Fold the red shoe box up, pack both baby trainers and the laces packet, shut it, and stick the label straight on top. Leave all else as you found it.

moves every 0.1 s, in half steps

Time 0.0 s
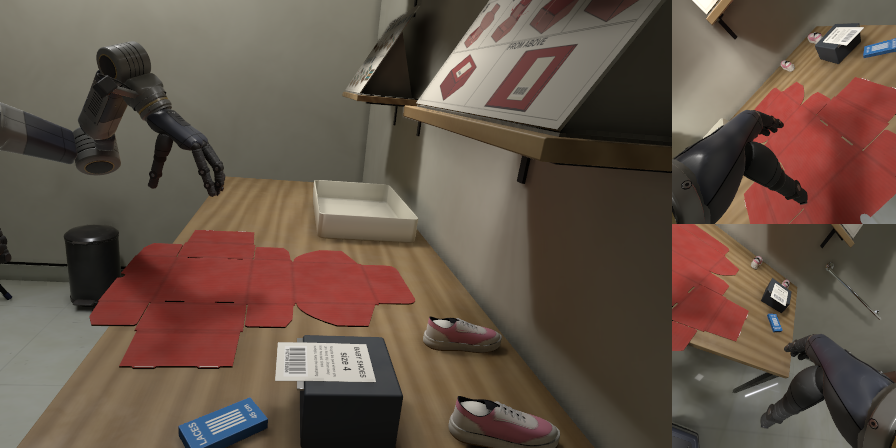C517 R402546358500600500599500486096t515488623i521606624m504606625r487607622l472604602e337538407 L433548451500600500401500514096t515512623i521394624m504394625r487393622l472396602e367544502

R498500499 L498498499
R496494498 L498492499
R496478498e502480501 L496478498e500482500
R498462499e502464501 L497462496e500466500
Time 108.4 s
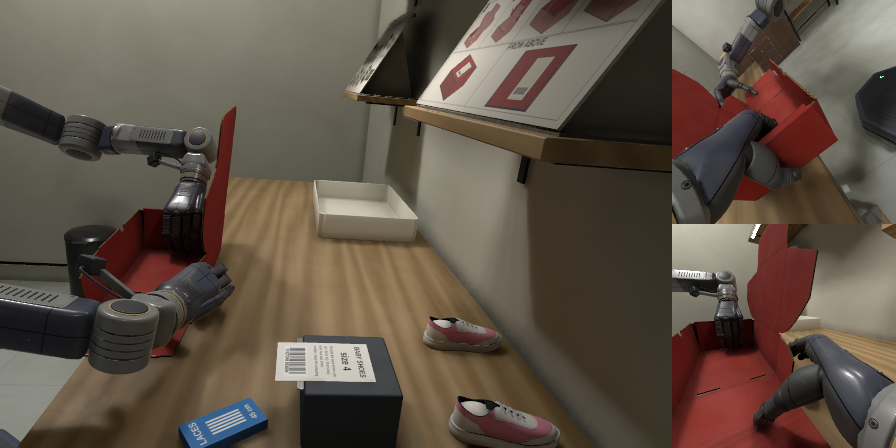C517 R444586418471562573560452564096t526486622i521606624m504606625r487607622l472605602e371560350 L421588478500600494503506600031t517485626i520436621m504443625r488444621l472424610e351541521

Lt499471495i500502501m499503500
Lt499465492i500504501m499504499
Lt499462490i500504501m500505499
Rt487503501
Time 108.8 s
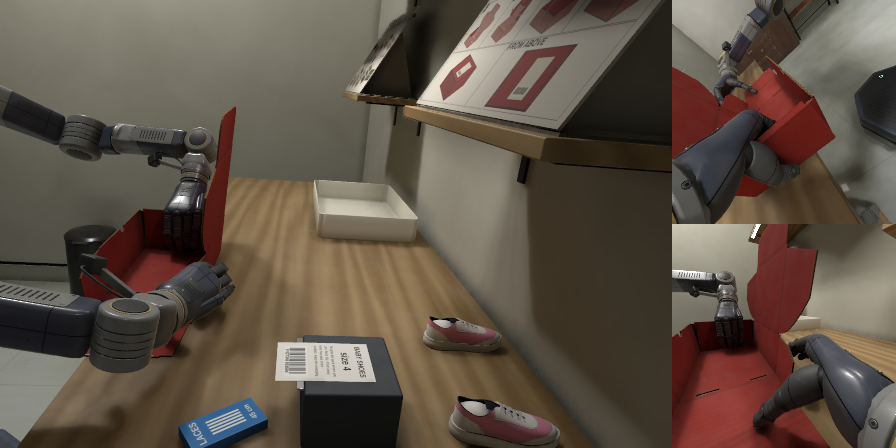C517 R444586418471562573560452564096t526485621i521606624m504606625r487607622l472605602e371560350 L421588479500600494502506600021t517479626i520439623m503446626r488445621l472423610e351541521

hold
hold
Rt488504501 L500498484t495495498m501498499
R489526508t490504501 L499498486t495493496m501497498
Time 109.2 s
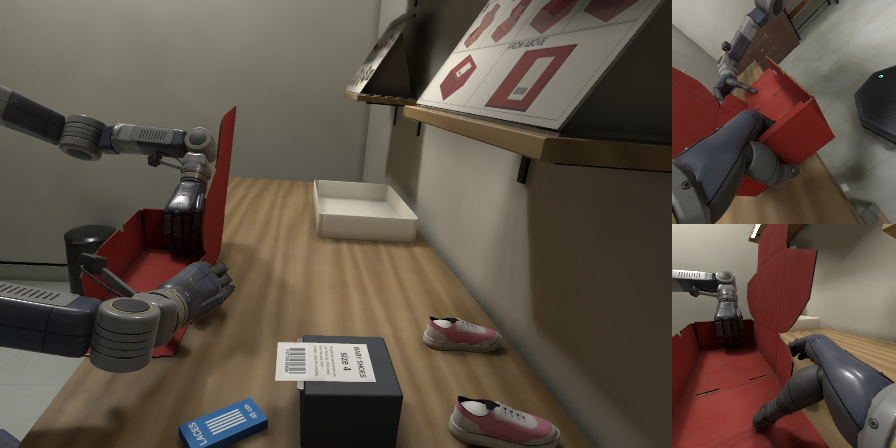C517 R445586418471562573560452564096t526486622i521606624m504606625r487607622l472605602e371560350 L421588479500600494503506600024t516481626i520439623m504444626r488445621l472423610e351541522

R490526506t490505501 L499498490t495490494m501495498
R491526504t490503500 L500500500500500500500t496483493m500498498e503492504
R491524504t491501500 L499500506t498476493m500501500
R491522504 L500498509501500498500t499471493
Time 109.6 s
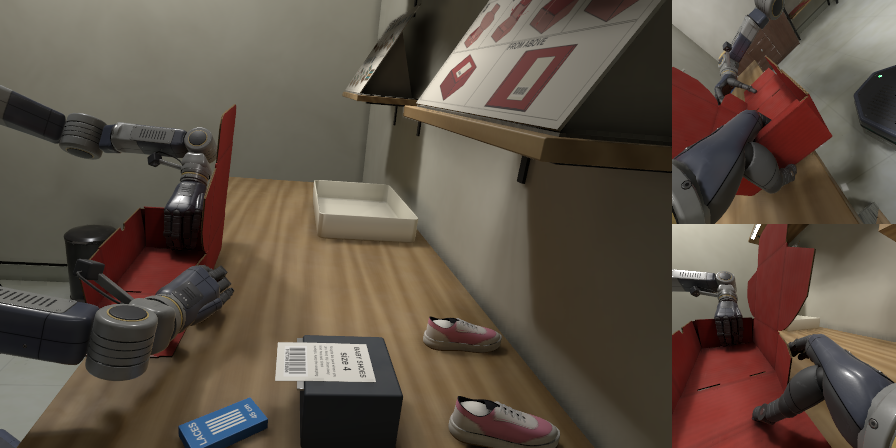C517 R445587416471562573560452564096t529491623i521606624m504606625r487607622l472605602e371561350 L421588480500600494503506600021t514477622i520439623m505442624r487444622l472423610e351540523

R492520502t489498500 L498498508t498477496m499503501
R491518500t488497500 L498500508t497483499m499506501r500502500
R492518498t487496499 L499500511502500501500t498483498i500501498m499509500r501505499
R495516497t486494498 L499500513t499483498i500503497m500510500r501508497
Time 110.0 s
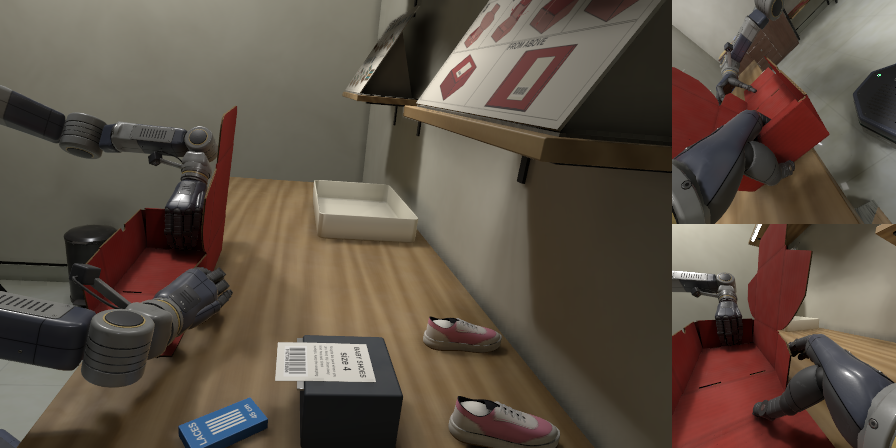C517 R444588415472561574560451563095t530496624i521606624m504606625r487607622l472605602e370561350 L420588482500600495503505600017t512471624i520438622m502440628r487442623l472423610e350540523

R495516497t484492498 L498500515504500500500
R496514495t481492498 L498500517
R496514495t480491499 L498500515
R498512495 L499500513
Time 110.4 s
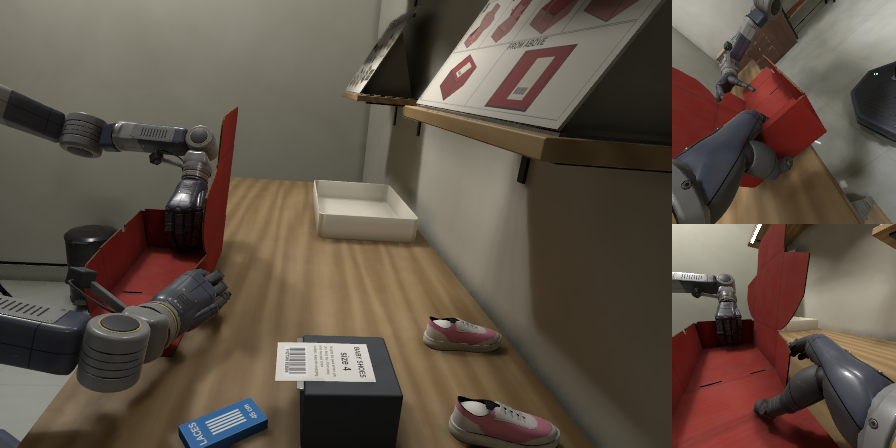C517 R444588414472560575560450562093t530498624i521606624m504606625r487607622l472605602e370562349 L420588484500600496503504600009t511465624i521439621m502442629r487444623l472423610e350539524

Rt479489497 Lt498517498i500501502r501503498
Rt475486495 Lt500516497i500504501r501504497
Rt474485494 Lt500518497i500505501m501508497r501505496
Rt474483493 Lt500504500m501509497r501507496
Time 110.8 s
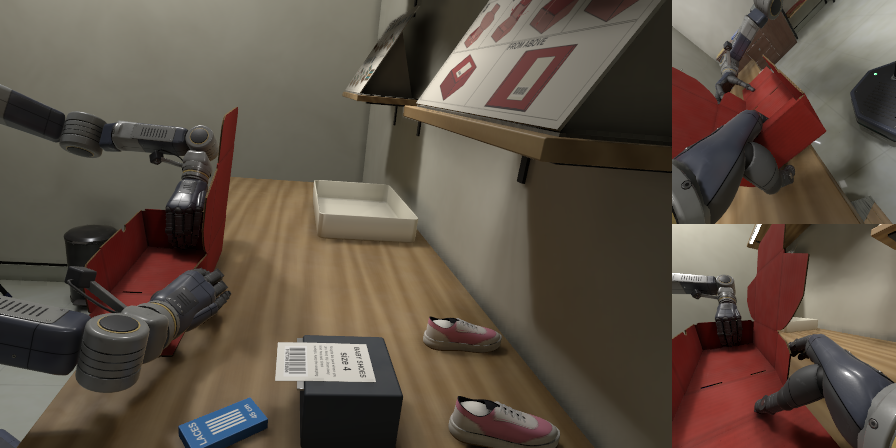C517 R444587415472559576561450562092t529499626i521606624m504606625r487607622l472605602e369562349 L420588484500600496504504600024t511480621i521440623m502443629r488444621l472423610e350539524

Rt474482492 Lt499497502i500503500m501510497r501508497
R500516496t473481491 Lt499494502i500502498r501508497
Rt477478490 Li500499498m501510497r501508498
R500500500500500500500t479477490 L500500500500500500500i500496498r500507499
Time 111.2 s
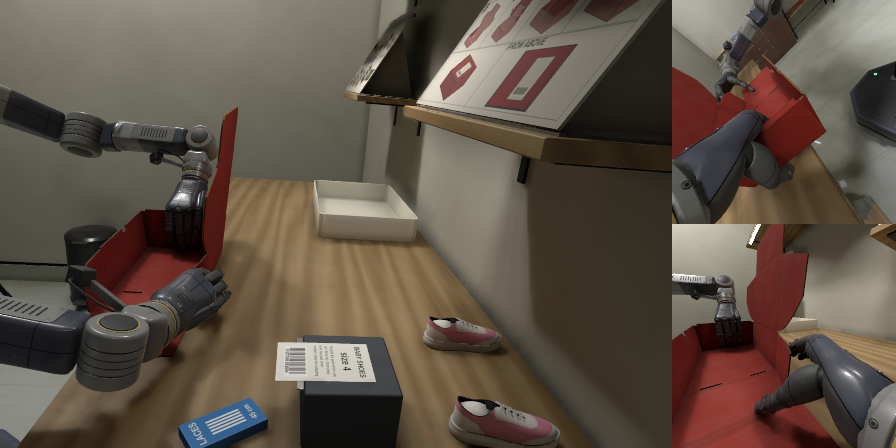C517 R444587415472559576562451561094t527497625i521606624m504606625r487607622l472605602e369562350 L420588484500600496504504600018t510476623i521440622m502445630r488446621l472423610e350539524

Rt480475489 Lt500498500i500496498m502510497
Rt483477489 Li500498500r500504499
Rt485478489 Li500501501m501509497r501501499
Rt486477488 Lm501510497r501499499
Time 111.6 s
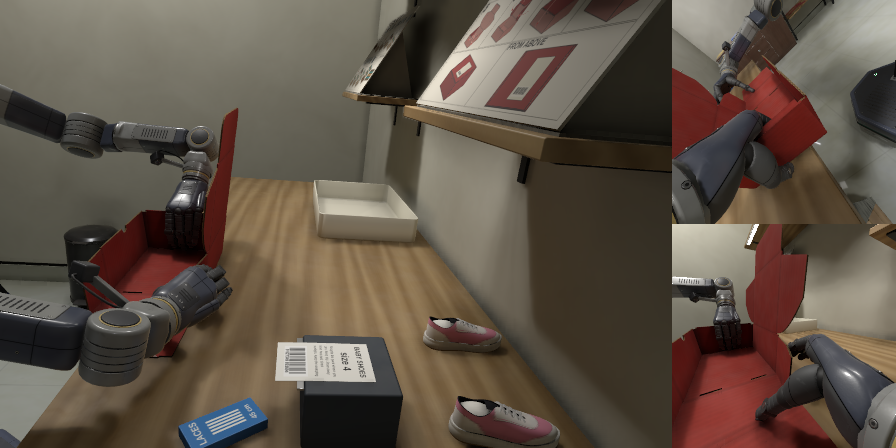C517 R444586416472558576562451561096t524492624i521606624m504606625r487607622l472605602e369562350 L420588483500600495504505600017t510474623i521438622m503446630r488447622l472423610e350539523

Rt486477488 Lr501497498
R498516487497498496500t486476487 Lm502511496r501496498
R497524485495496493500 L498500508
R495526484t485475487 L498500508503498499500m501512496r500499501
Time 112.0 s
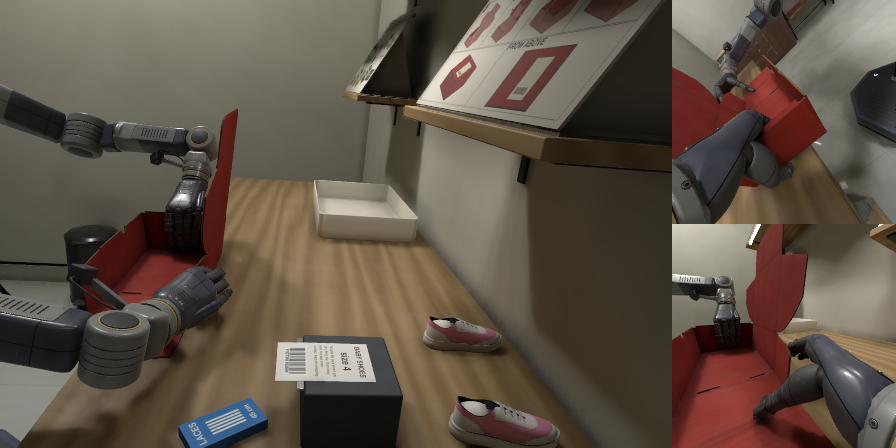C517 R444587415473560576561450561096t529494625i521606624m504606625r487607622l472605602e369562350 L420588484500600495504505600017t510474623i521439622m503444632r489443620l472423610e350540523

R496522486t481472486 L497500510r499501502
Rt481470485 Lr499502501
Rt480468484 L501500507502498501500r499503500
Rt480466483 L501500507i500501501r500505500
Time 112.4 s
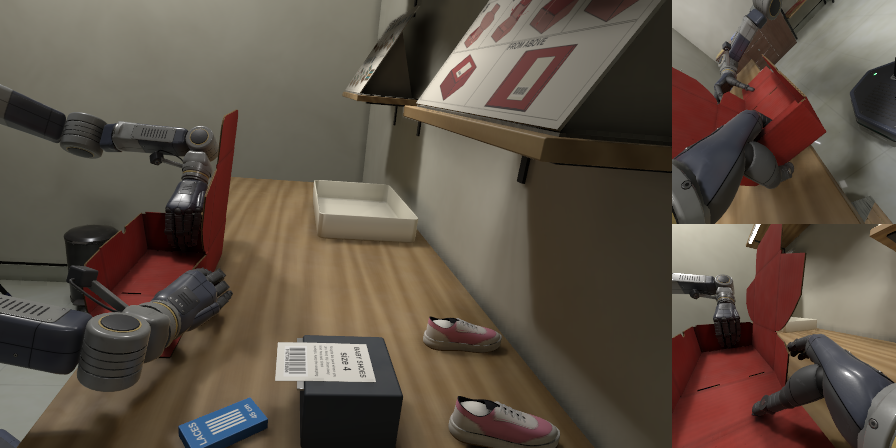C517 R444587415473560575561450561096t531495625i521606624m504606625r487607622l472605602e369562350 L420588484500600496504504600018t510474623i521439622m502443633r487444622l472423610e350540524

Rt478466482 Lr500507499
R493518492 Li500501500r501507499
Rt477467483 Lm502513496r501508497
Rt476467482 Lr502507496
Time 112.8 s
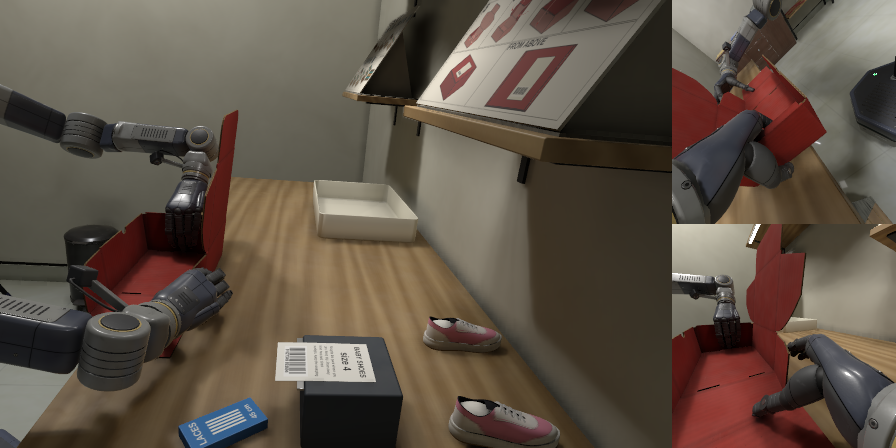C517 R444587415473560576561450561096t530494625i521606624m504606625r487607622l472605602e369562350 L420588484500600496504504600017t510474623i521440623m502444634r487445623l472423610e350540524

Rt475467482 Lm502512496r502506496
Rt476466482 Lr502504496
Rt475466481 Lm501512496r501504496
Rt475467482
Rt476467482 Lr500505497
Rt474468482 Lm502512496r499506498
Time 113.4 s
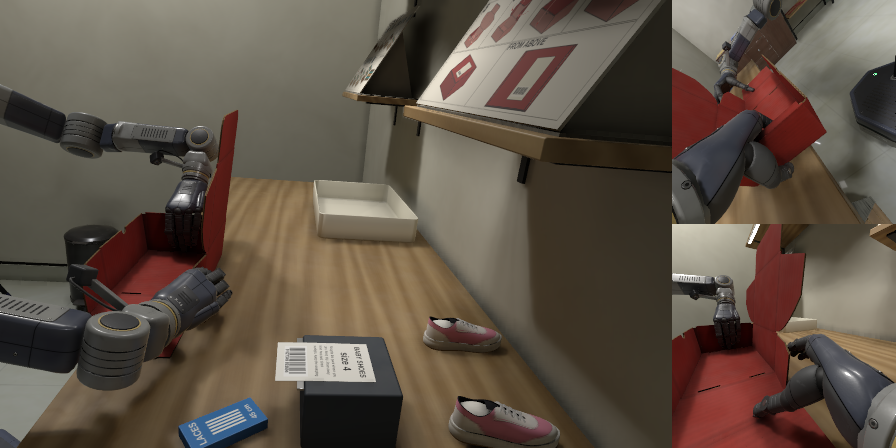C517 R444587415473559576561450561096t529494625i521606624m504606625r487607622l472605602e369562350 L420588484500600496504504600017t510474623i521439623m502444634r488444620l472423610e350540523

Rt473468483 Lr499507499
Lr499507500
Rt473469483 Li500500499r501507500
Rt470469483 Lr502507499
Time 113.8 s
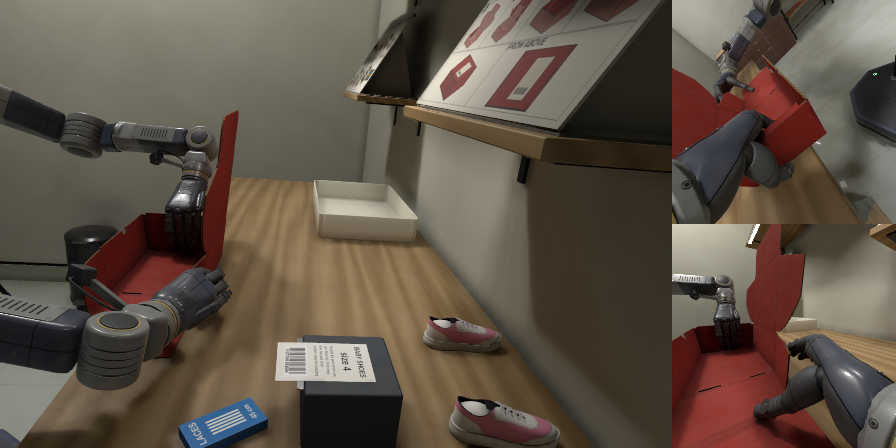C517 R444587415472559576562450561096t528494624i521606624m504606625r487607622l472605602e369562349 L420588484500600496504504600017t510474623i521439622m502444634r486445623l472423610e350540523

Rt471469483 Li500499500r503507497
Rt472469482 Li500500501r503506496
Rt468469482 Lm501512496r503502497
Rt467469481 Lt505495501i500496503m502510493r500503499l501504500
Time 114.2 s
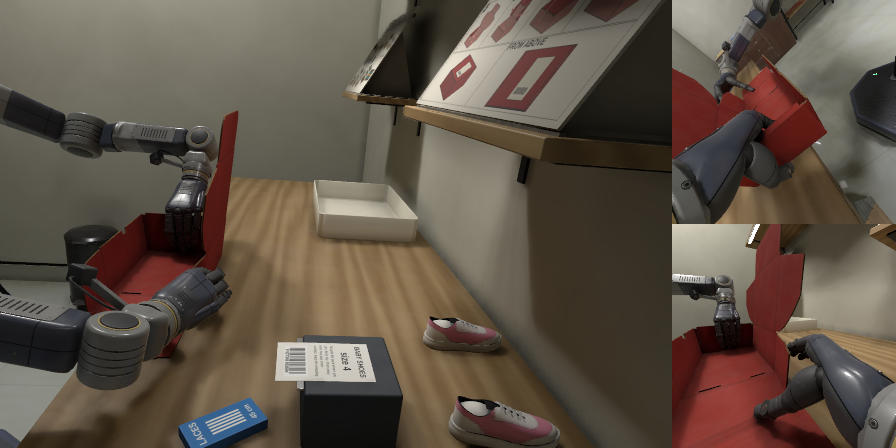C517 R444587415472559576562451561096t528493624i521606624m504606625r487607622l472605602e369562349 L420588484500600496504504600017t510474623i521439623m502444634r489445622l472423610e350540523

R495522493t466468480 L499500506i500497503m502510491r499501499
R496522495t466468479 L500502500t504495501i500499502r499501499
R496524498t465469479 L501504494499498502500t501495500i500504500l500504500
R496524503t465470478 L501504489497498501500t500495500i500506500
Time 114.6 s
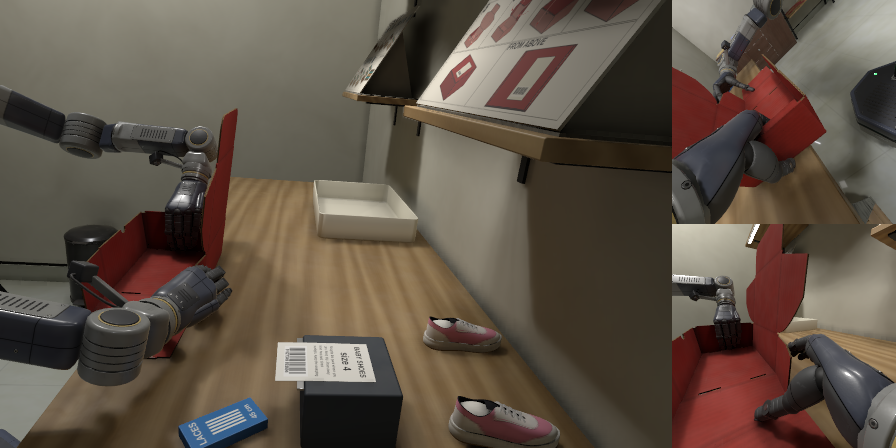C517 R444586416472559576562451561096t525490624i521606624m504606625r487607622l472605602e369562350 L420588483500600495504505600012t515468624i521437625m503445629r488445622l473428610e350540523

R495526504t465472479 L502504488496498500500t500495500l500504500
R494528506t464475479 L502506483t500500499i500505500l500505500
R492530507t464477480 L502508480497500501500t500499499i500506500l500505500
R492532507t465479481 L502508483497500501500i500506500l500506500
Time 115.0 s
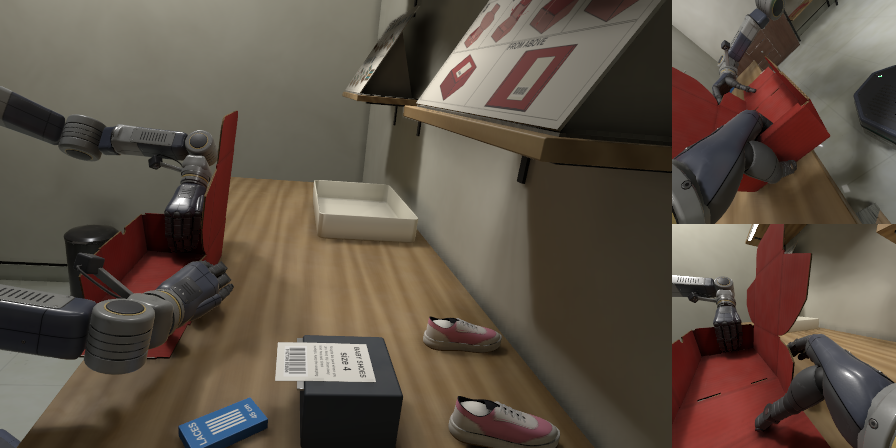C517 R444585418472561574562452562096t521482621i521606624m504606625r487607622l472605602e370562350 L420590481500600493503507600010t515473625i521444626m504452626r488445621l472434610e350541522

R494534503t467482482 L503510486i500506500l500506500
R493536501t469484484 L502514488t500489498i500501499m500502499l500513500
R494536499t471486486 L501516489t501484497i500502498m500503499l500514500
Rt471487487 L501518489t501483496
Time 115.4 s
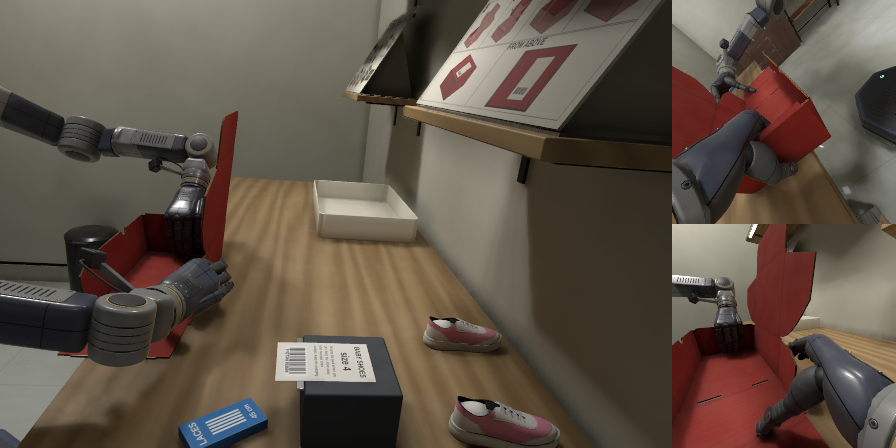C517 R444585420471561574562453563096t519479619i521606624m504606625r487607622l472605602e370561350 L420591480500600492503508600009t515475626i521449625m504454625r488445621l472444610e351542521

Rt472489488 L501524489
Rt472490489 L500528488m500501499l501501499
Rt473490490 L500534488
Rt474491490 L501538487
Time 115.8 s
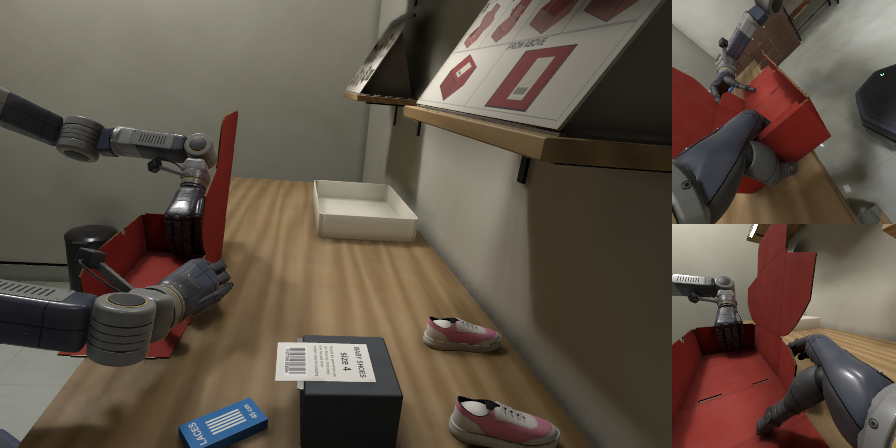C517 R444585419471562573561453564096t519481620i521606624m504606625r487607622l472605602e371561350 L421591480501600493503507600007t515474625i521449624m504455624r488445621l473452609e351542521

Rt474492491 L501540487
Rt475492492
Rt477492493
Rt478493493 L501540487
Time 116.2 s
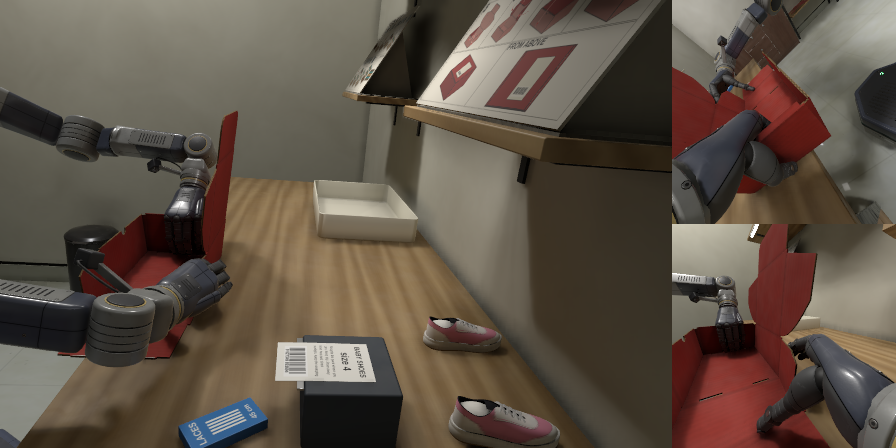C517 R443585419471562573561453564096t519482621i521606624m504606625r487607622l472605602e371561350 L421591480501600494503506600008t516475625i521449624m504455624r488445621l473451609e351542521

Rt478494493
Rt478494494
Rt477495494 L500540488t501477494i500503498m501502499r500501499
Rt476496494 L500538488t503463487i499511495m501506497r500503499
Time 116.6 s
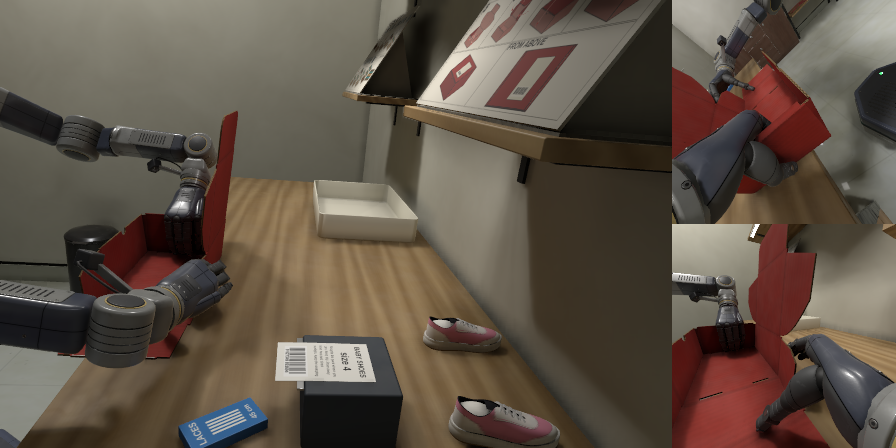C517 R443585418471562573561453564096t520483621i521606624m504606625r487607622l472605602e371561350 L421591480501600495503505600007t516475625i521450623m504455624r488445621l473451609e351542521

Rt475497494 L499534490t505450476i499517491m501510494r500504498
Rt475497494 L498526492t505450475
Rt476498495 L497520494r500503499
Rt471500494 L494512494496502503500m501511494
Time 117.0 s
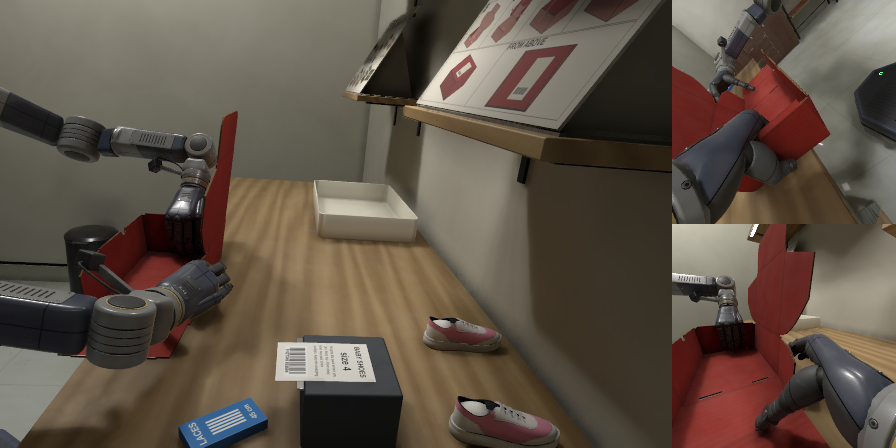C517 R444586418471562573561453564096t522483622i521606624m504606625r487607622l472605602e371561350 L421591481501600494503506600003t516471625i520453622m505454624r488449619l473451609e351542521

R495532504507500492500t469501494 L492506498
R493532505t469501495 L493498501499502502500
Rt470501495 L494494503i500517491r501501500
Rt472501495 L496488507t505455476i500518490m502514492e497490510
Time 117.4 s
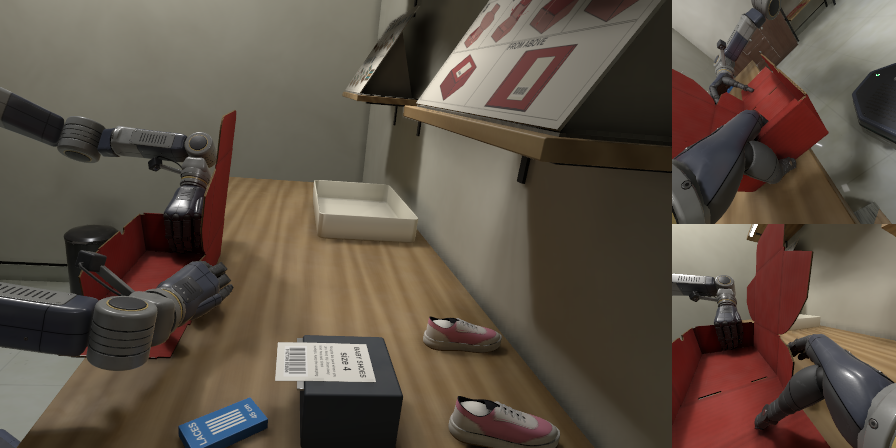C517 R444586418470562573561454564096t522484622i521606624m504606625r487607622l472605602e371561350 L420591481500600494504506600002t516469624i520451623m504453625r488451619l473451609e350542522

Rt474501496 L497488510
L499492511i500520488m502516490r500501500
Rt472501496 L500498512
Rt473500496 L500500512t505458477i500522487
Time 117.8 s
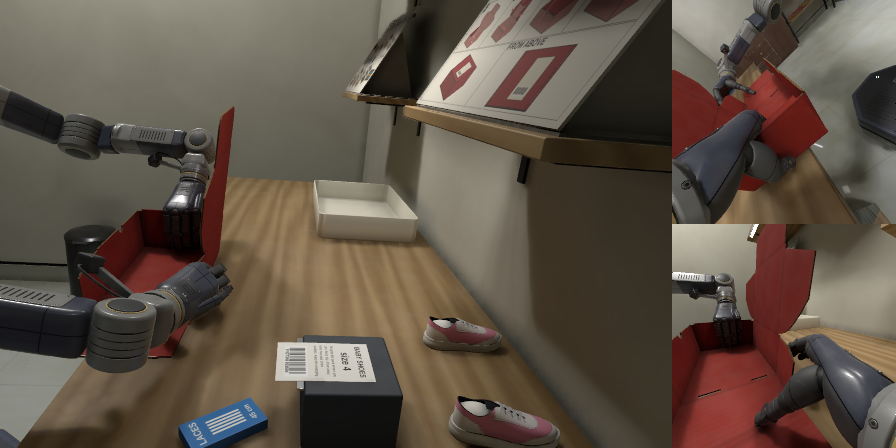C517 R444586418470562573561453564096t523486623i521606624m504606625r487607622l472605602e371561350 L419588482500600493505507600002t516467624i520449624m504451626r488451620l473451609e350541523

Rt474500496
Rt475499496
Rt475499496
Rt476498496
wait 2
R493526508t479497497 L499502511t503461480i500519490m501516491
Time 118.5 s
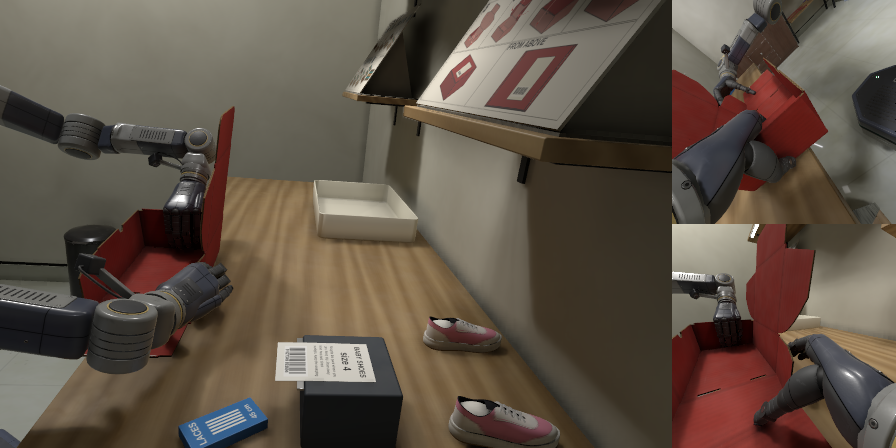C517 R444586418470561573561453564096t525487623i521606624m504606625r487607622l472605602e371561350 L419588482500600493504507600002t517467624i520449624m504451626r488451620l473451609e349541523

R493524505t478498497 L495504513t502468486i500515493m501514493r500501500
R494522503t479497497 L493508517499496502500t501476491i500511495m501512494r499500500
R495518502t480496496 L493510517t500480493i501509496m500511494r500499500
R496514500t480494496 L494510515499496502500t500484495i502507497m501510495
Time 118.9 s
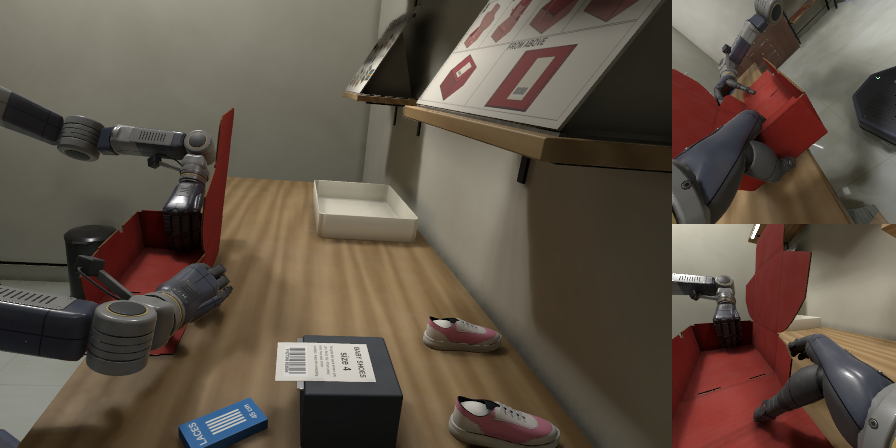C517 R444587418471561573560452564096t526491624i521606624m504606625r487607622l472605602e370562350 L418589483500600492503508600003t515468624i519448624m502451626r488450620l473451609e348542524

R496512498t482492495 L497512514t501486496i501507497r500499501
R497514496t484488495 L497514510500498500500t500487496r500498501
Rt485487494 L497516510t499489497m501510495r500499500l499500500
Rt486486494 L497518510500498500500t499490497
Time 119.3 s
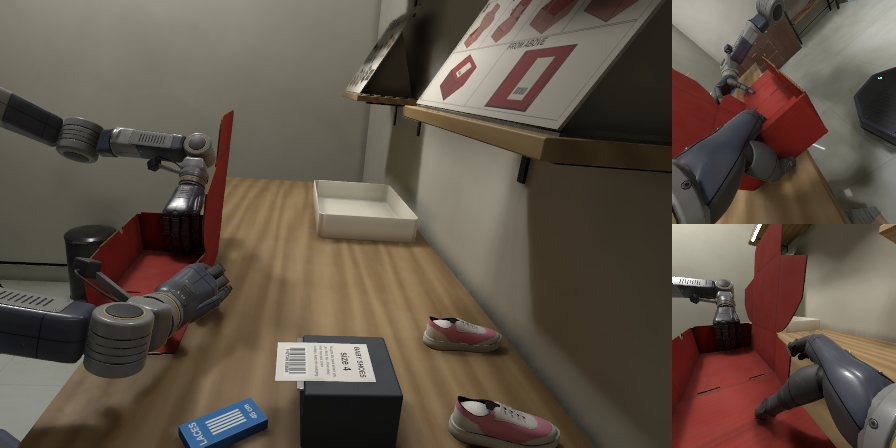C517 R444586418472561574560451563096t526493625i521606624m504606625r487607622l472605602e370562351 L418591484500599490503510599004t516468625i520447624m504450626r488448621l473451609e347543525

Rt484486494 L499522511t499490497i500507497
L499524511m502509496r500499501
R498514499t486486494 L499526511t501488496i500503499m502506498l501500500
hold
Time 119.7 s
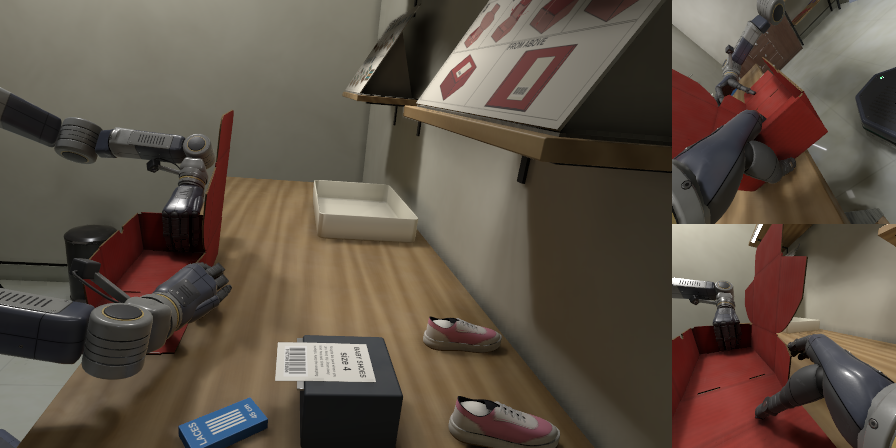C517 R443586418472560575560450563096t525494625i521606624m504606625r487607622l472605602e370562351 L418591484501599489503511599004t516469624i521448624m503451625r488447621l472451609e347543524

Rt488487494 L499526511503500504500t500488497r500501500
Rt487487494 Li500503499
hold
hold
Rt485487494
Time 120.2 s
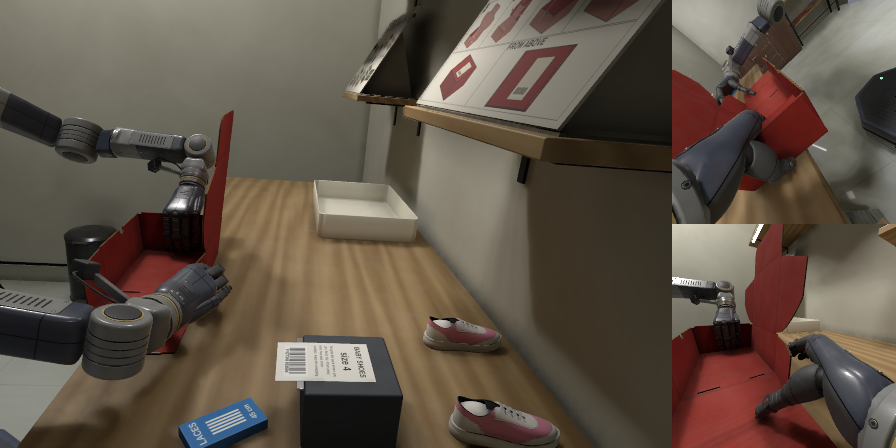C517 R443587418472560575560450562096t526495625i521606624m504606625r487607622l472605602e370562351 L418591484501599489503511599004t516468625i521447625m503450625r488448621l473451609e347543524

Rt485488495
Rt484488495
Rt484489495
hold
Rt484490495
Rt484490495
hold
Rt483490495
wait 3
Rt482490495
hold
hold
Rt481489495
hold
hold
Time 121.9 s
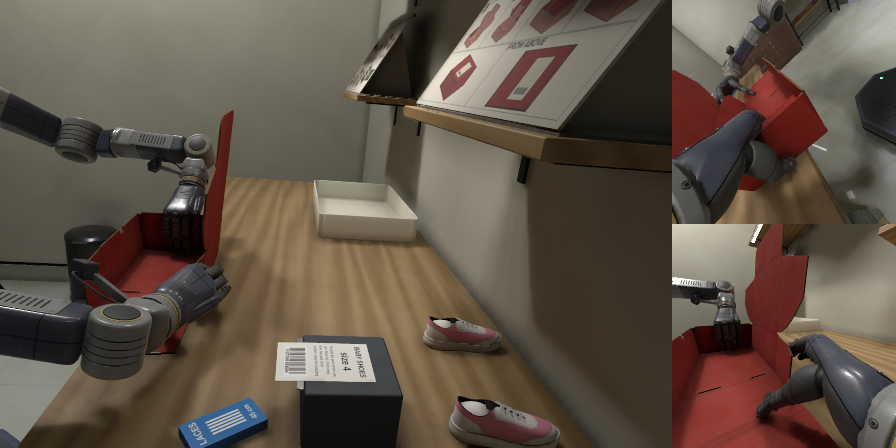C517 R443587418472560575560450562096t525495625i521606624m504606625r487607622l472605602e369562351 L418591484501599489503511599004t516468625i521447625m503450625r488448621l473451609e348543524

Rt480490495
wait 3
Rt480490495
hold
Rt479491494
hold
hold
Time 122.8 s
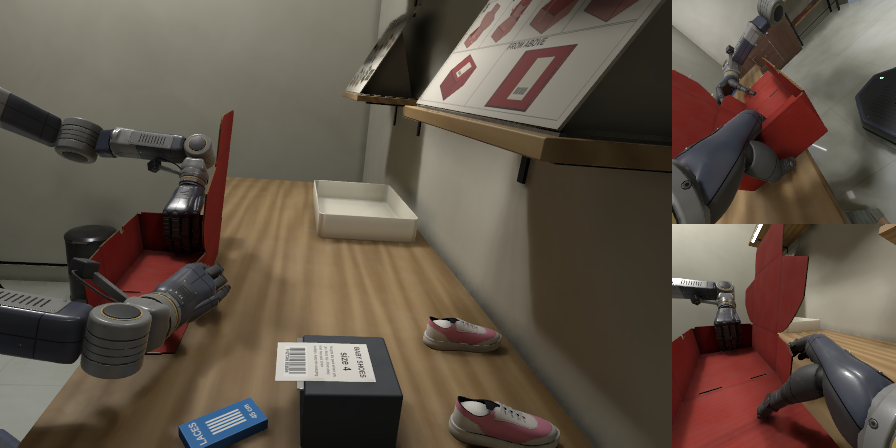C517 R443586418472560575560450563096t524495625i521606624m504606625r487607622l472605602e369562351 L418591484501599489503511599004t516468624i521447625m503450625r488448621l473451609e348543524

Rt481490495
hold
hold
Rt480491495
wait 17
Rt481490495
hold
hold
hold
hold
hold
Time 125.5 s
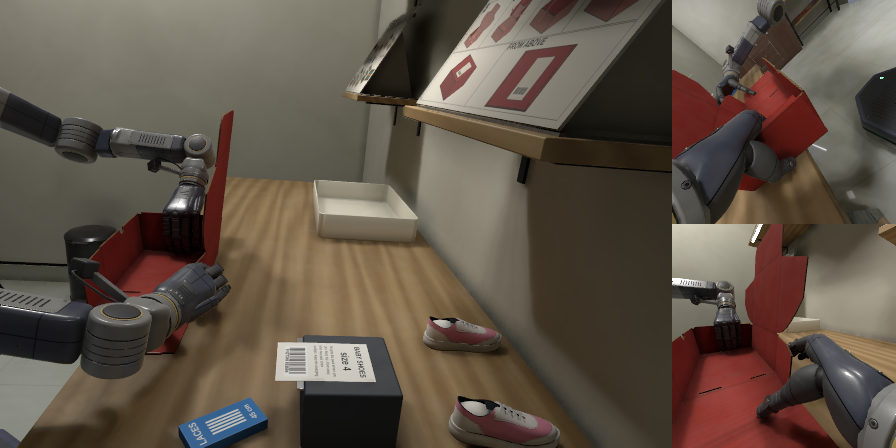C517 R443586418472560575560451563096t524495625i521606624m504606625r487607622l472605602e369562351 L418591484501599489503511599004t516468625i521447625m503450625r488448621l473451609e348543524

Rt482490495
hold
Rt483490495
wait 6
Rt483490495
hold
hold
hold
hold
Rt484490495
hold
hold
Rt485490495
hold
Rt484490495
hold
Rt483490495
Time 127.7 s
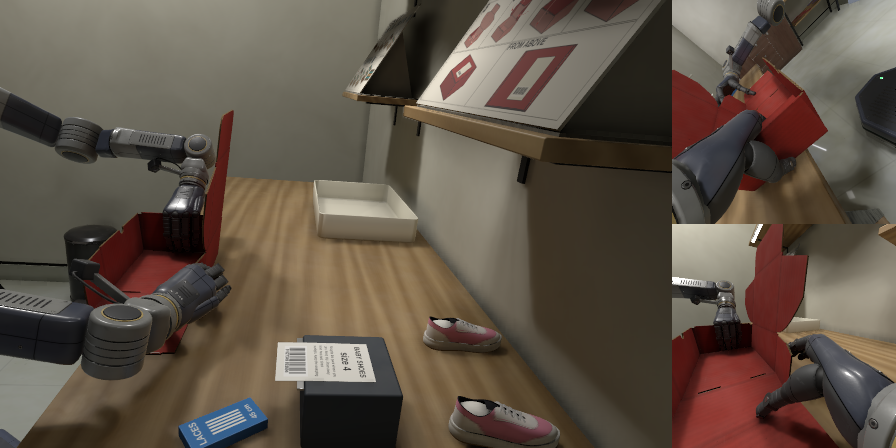C517 R443587418472560575560450562096t525495625i521606624m504606625r487607622l472605602e369562351 L418591484501599489503511599004t516468625i521447625m503450625r488448621l473451609e348543524

Rt482490495
hold
Rt482490495
Rt482490495
Rt481490495
hold
hold
Rt481490495
Rt480490495
hold
hold
hold
hold
hold
Rt480490495
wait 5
Rt481491494
Rt482490495
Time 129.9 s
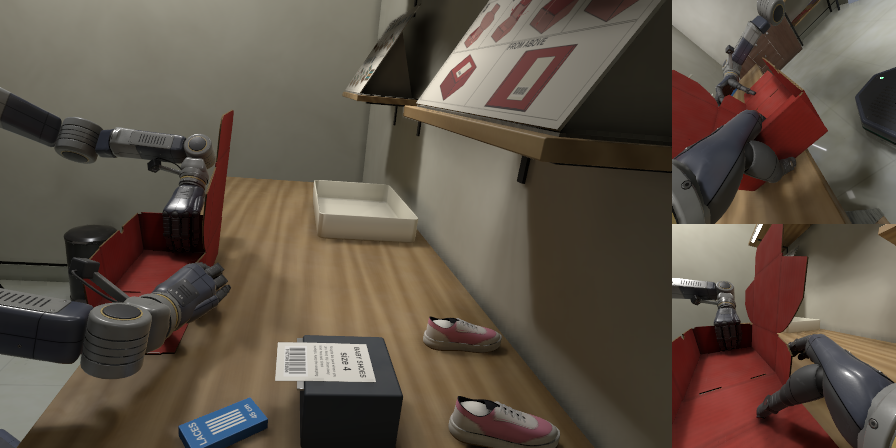C517 R443586418472560575560451563096t524495625i521606624m504606625r487607622l472605602e369562351 L418591484501599489503511599004t516468625i521447625m503450625r488448621l473451609e348543524

Rt483490495
Rt482490495
Rt483490495
Rt484490495
hold
Rt485490495
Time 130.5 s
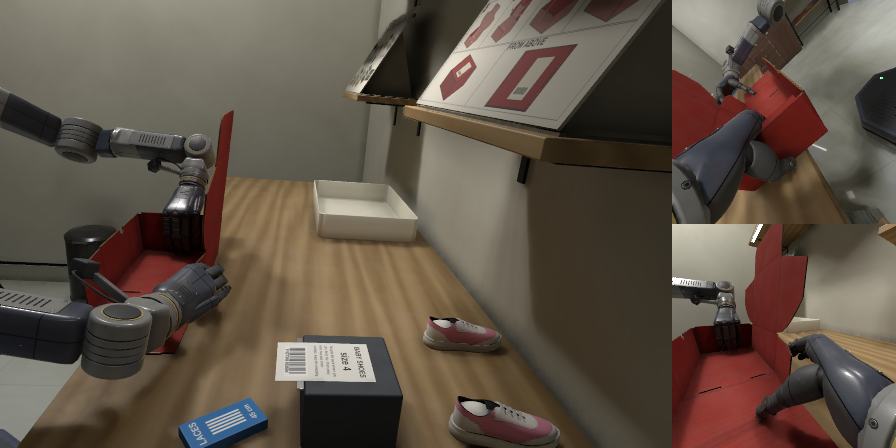C517 R443586418472560575560450563096t525495625i521606624m504606625r487607622l472605602e370562351 L418591484501599489503511599004t516468625i521447625m503450625r488448621l473451609e348543524

Rt486490495
Rt487490495 Lt500491497i500503499m501505498
Rt487490495 L497524510t500496499i500501500m500502500
Rt487489496 L498520508t500501500i500499500m500499500
Rt487489496 L498516508t500502500i500498500m500499500r500498500l500498500
L498508508t500504500i500497499m500497500r500496500l499497500
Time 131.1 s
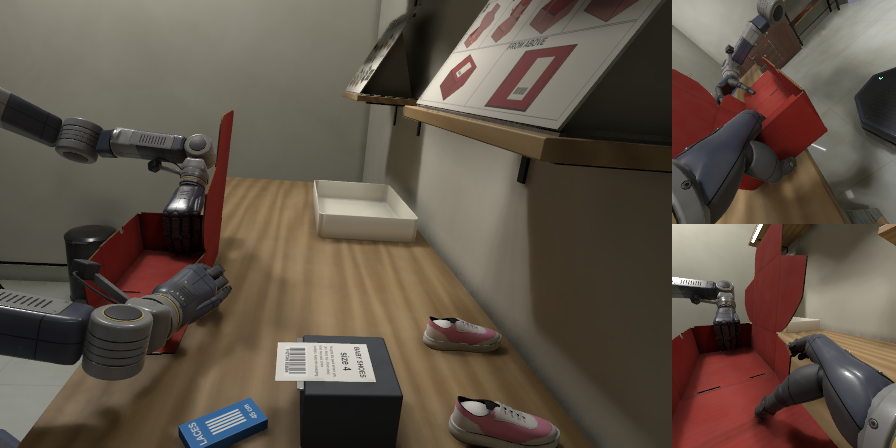C517 R443587418472560575560450563096t527494624i521606624m504606625r487607622l472605602e370562351 L418591484500599489503511599006t517468624i521445625m503449625r488448621l473450609e348543524

Rt487489496 L496502507t500505501i500496500m500496501r500495500l500496500
L497494505t499505500i500494500m500489500r500491500l500490500
L498490508m500489500l500491500
Rt485489495 L498490508497500501500t499499500m501492500
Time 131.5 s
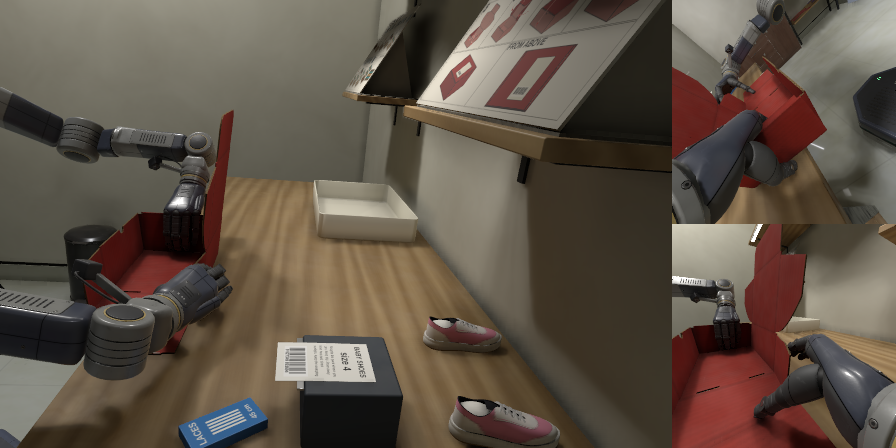C517 R444587418472561574560450563096t528493624i521606624m504606625r487607622l472605602e370562351 L418590485500600490503510600020t516473624i521439625m503438625r488439621l473441609e347543525

L497496505496500500500t499495500m501499500l500494500
L497502505i500501500
L498510504m500502500
Rt485490496 L499514502i500502500
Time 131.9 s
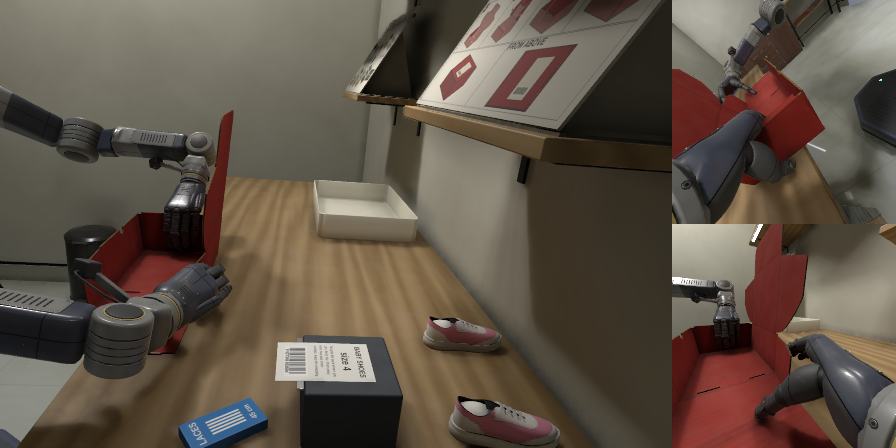C517 R443587418472561574560450563096t526493624i521606624m504606625r487607622l472605602e369562351 L418590486500599488502512599017t515469624i521436625m504437625r488438621l473435609e347543525

L500516500
L500520500
Rt486489495 L499524502i500503500
L499530502
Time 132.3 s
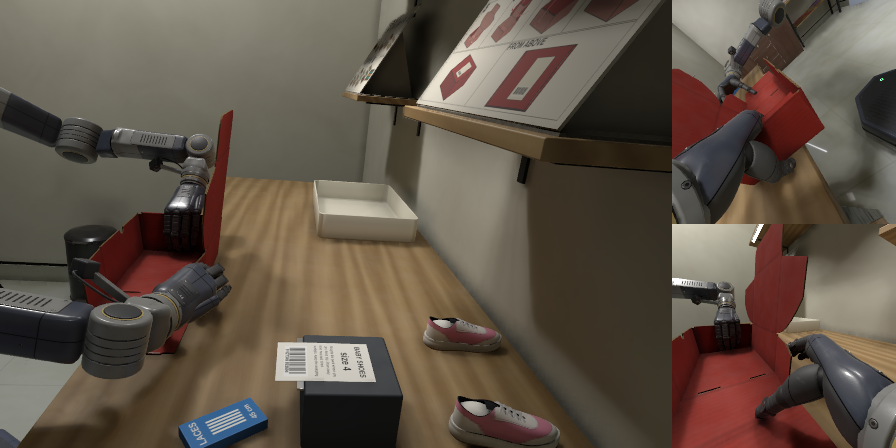C517 R443586418472561575560450563096t525494624i521606624m504606625r487607622l472605602e369562351 L418591486500599487503513599016t515469624i521437626m504438625r488438621l473435609e347543524

L499532502
L496534503
hold
Li500502499
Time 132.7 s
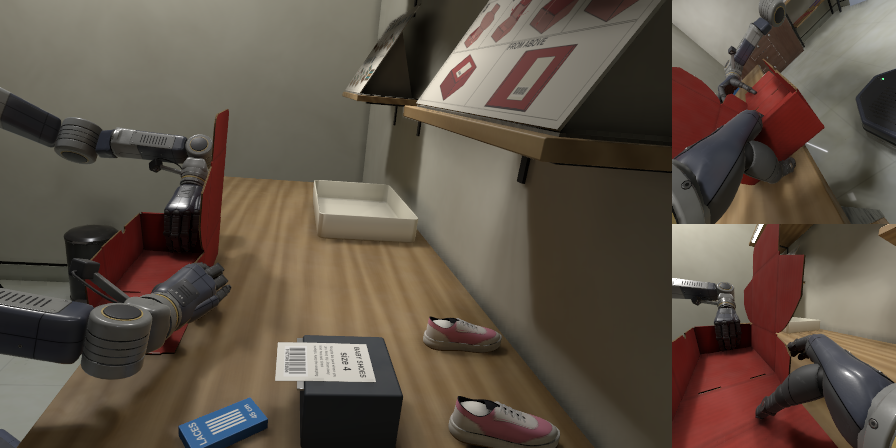C517 R443586418472561575560450563096t525494624i521606624m504606625r487607622l472605602e370562351 L418591486501599487503513599016t515468624i521437626m504438625r488438621l473435609e347544524

Rt486488495
hold
Rt486487495 Lt500498500i500503499m500502500r500502500l500502500
L497530501504500502500t500495500i500502500m500505500r500504500l500504500
L497528501506502501500i500501500m500505500l500504500
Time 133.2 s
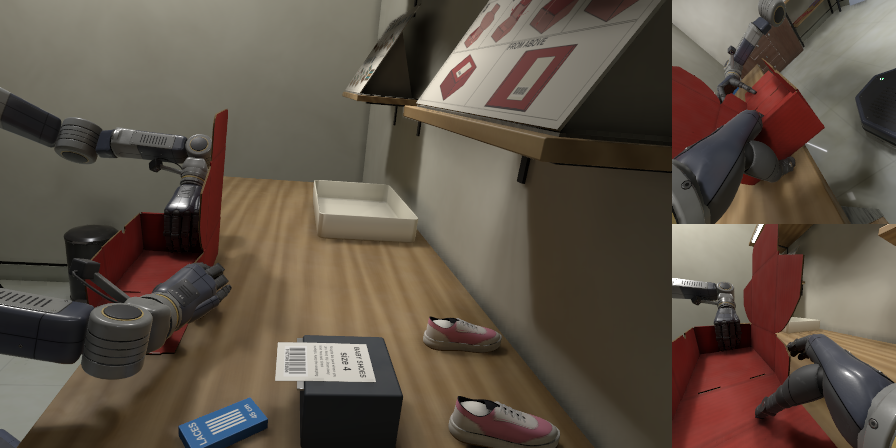C517 R443586418472561575560450563096t526494624i521606624m504606625r487607622l472605602e370562351 L418591486501599488503512599014t515467624i521437626m504439626r488440621l473437609e347544524

L497520501510504503500t500495500m500500499r500504500l500504500e504492500
L497512501512504502500t500496500m500499499r500504500l500504500
L498508499513504501500t500496500r499500500l500504500
Rt486487495 L497504496513504501500t500496500l500504500
